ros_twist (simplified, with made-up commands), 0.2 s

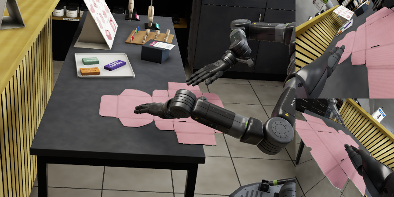R 410 92 830, 16 18 -97, 66 72 24, 30, tips 56 104 75, 27 144 97, 4 153 103, -18 145 97, -39 119 90. L 504 485 824, 17 -14 -98, -77 60 -22, 29, tips 56 -104 74, 27 -143 97, 5 -153 102, -18 -145 97, -39 -121 88. Base. Camera 121 1846 1614, 27 -86 -43, -94 -33 7

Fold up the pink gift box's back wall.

right_twist: {linear: {x: -0.201, y: 0.025, z: -0.096}, angular: {x: 0.07, y: -0.08, z: 0.10}}
right_gripper: {position: 0.028}
right_thumb: {thumb_x: -0.007, thumb_y: 0.001, thumb_z: 0.001}
right_index: {index_x: 0.000, index_y: 0.000, index_z: 0.000}
right_middle: {middle_x: -0.001, middle_y: -0.009, middle_z: 0.004}
right_ring: {ring_x: 0.000, ring_y: 0.000, ring_z: 0.000}
right_little: {little_x: 0.000, little_y: 0.000, little_z: 0.000}
left_twist: {linear: {x: 0.012, y: 0.185, z: -0.124}, angular: {x: -0.04, y: -0.06, z: -0.34}}
left_gripper: {position: 0.029}
left_thumb: {thumb_x: -0.006, thumb_y: 0.002, thumb_z: -0.001}
left_index: {index_x: 0.000, index_y: 0.000, index_z: 0.000}
left_middle: {middle_x: 0.000, middle_y: 0.000, middle_z: 0.000}
left_ring: {ring_x: 0.000, ring_y: 0.000, ring_z: 0.000}
left_little: {little_x: 0.000, little_y: 0.000, little_z: 0.000}
cmd_vel: {linear: {x: 0.000, y: 0.000}, angular: {z: 0.00}}
